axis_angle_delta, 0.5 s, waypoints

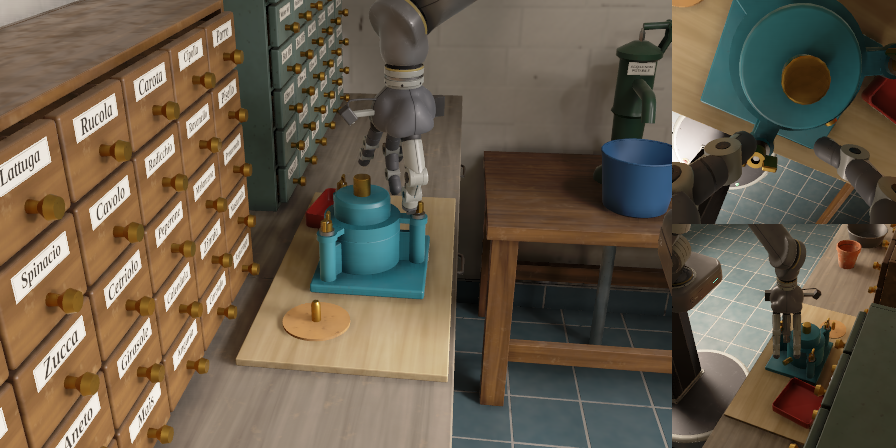R 559 -69 985, 0 0 -100, 45 -89 0, 51, tips 0 -37 176, 30 125 157, 0 37 178, -30 125 157. Camera 394 1028 1453, 22 -88 -43, -97 -24 -2

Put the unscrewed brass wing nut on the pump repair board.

position: -2.7 1.7 0.0; rotation: -0.78 -0.63 -0.01 2.0; gripper: 5.4; thumb: 0.0 -0.2 0.0; index: 0.0 0.0 0.0; middle: 0.0 0.1 0.0; ring: 0.0 0.0 0.0
